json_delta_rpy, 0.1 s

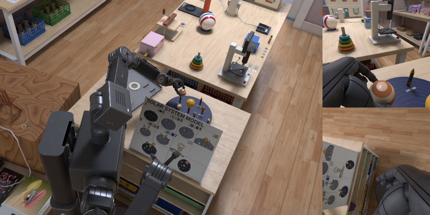R 271 -84 458, -30 83 -47, 54 -26 -80, 81, tips 13 -10 103, 18 89 104, 3 90 105, -11 90 102, -24 88 86. L 406 656 107, 58 -28 -76, -44 -90 0, 26, tips 13 -11 105, 13 -62 105, 6 -38 53, -9 -36 47, -18 -35 43. Base. Camera 207 -700 1444, 5 67 -74, 99 4 10

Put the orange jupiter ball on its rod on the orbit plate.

{"left": {"grip": 0.13}}
